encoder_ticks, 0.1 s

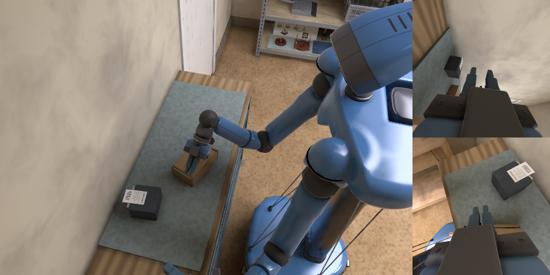R joints -26 30 106 32 -102 -36, 534 132 189, 17 66 -73, 97 -22 3, 10. L joints 63 17 97 89 -86 24, 488 522 208, 92 -40 0, 0 0 100, 24. Torso joints 567. Base. Camera 280 836 1336, 16 -60 -78, -97 -26 0
1755,2384,3250,2412,888,1640,10,2763,2236,3155,3055,1064,2322,24,567,0,0,2048

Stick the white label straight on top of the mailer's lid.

1755,2395,3255,2414,875,1648,10,2763,2240,3171,3054,1063,2341,24,543,0,0,2048
